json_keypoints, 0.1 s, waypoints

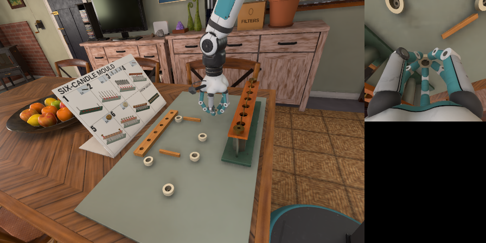R 556 -38 75, 0 0 -100, 21 -98 0, 26, tips 0 -22 146, 21 -6 146, 13 17 146, -12 17 145, -19 -7 146. Base. Camera 275 525 455, 52 -64 -56, -82 -56 -12
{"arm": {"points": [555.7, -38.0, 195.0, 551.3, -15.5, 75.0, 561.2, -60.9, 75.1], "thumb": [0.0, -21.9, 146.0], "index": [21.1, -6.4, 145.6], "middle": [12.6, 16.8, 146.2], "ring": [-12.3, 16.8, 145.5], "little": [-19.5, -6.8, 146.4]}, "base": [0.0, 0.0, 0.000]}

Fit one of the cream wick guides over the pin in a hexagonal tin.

{"arm": {"points": [517.2, -94.8, 263.1, 513.1, -79.4, 143.1, 520.0, -110.3, 143.0], "thumb": [0.0, -14.5, 142.8], "index": [10.3, -3.6, 140.6], "middle": [5.1, 7.3, 140.3], "ring": [-6.5, 8.5, 140.8], "little": [-8.4, -3.0, 140.6]}, "base": [0.5, 0.0, 0.000]}
